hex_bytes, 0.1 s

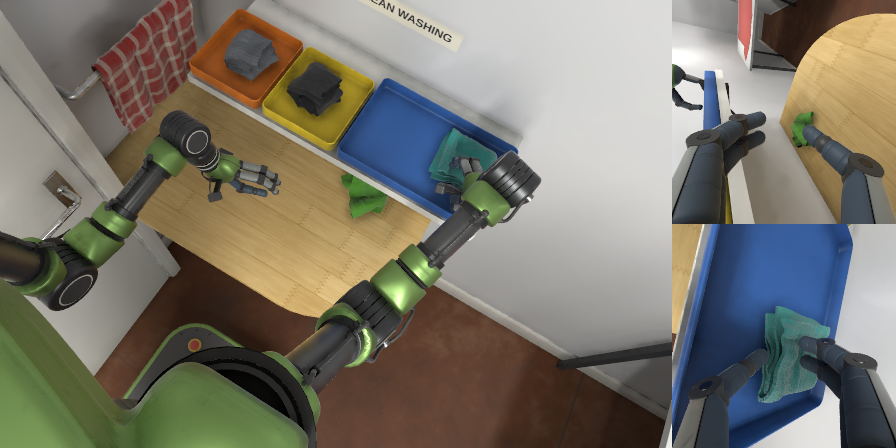R 366 894 469, -2 71 70, 8 -70 71, 33, tips 0 -26 146, 12 24 147, -12 25 147. L -45 999 469, 85 50 -15, -49 87 9, 40, tips 0 29 145, 12 -28 147, -12 -28 146. Base. Camera 1284, 11 93 36, 99 -11 0

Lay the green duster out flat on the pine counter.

8078117E67D97CC847BB8800800800800800800800800800800800800800800800AFA800800800800800800800800800800800800
